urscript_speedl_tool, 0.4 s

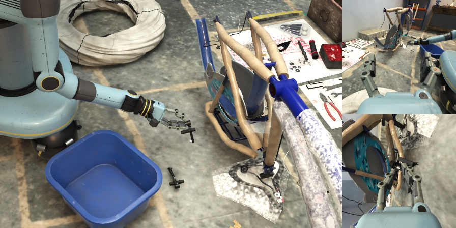R 115 1305 1268, 92 39 -5, -38 87 -32, 10. L -182 1092 1875, 64 7 -76, -76 -7 -64, 104. Camera 1495, 3 70 71, 100 -5 0

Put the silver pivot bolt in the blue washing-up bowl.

speedl(in_tool([-0.100, 0.096, -0.039, -0.04, -0.20, -0.08]), a=5) # right
rq_move(232) # right
speedl(in_tool([0.000, 0.000, 0.000, 0.00, 0.00, 0.00]), a=5) # left
rq_move(0) # left
